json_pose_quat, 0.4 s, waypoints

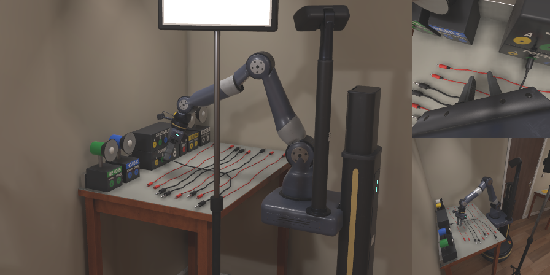R 587 127 885, 33 20 -92, 53 -85 1, 28. Base. Camera -654 2156 1563, 45 -86 -25, -89 -46 0
{"arm": {"position": [0.587, 0.127, 0.885], "rotation": [0.051, -0.942, -0.273, -0.187], "gripper": 0.028}, "base": [0.000, 0.000, 0.000]}

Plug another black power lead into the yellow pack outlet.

{"arm": {"position": [0.551, 0.195, 0.885], "rotation": [0.093, -0.859, -0.473, -0.170]}}
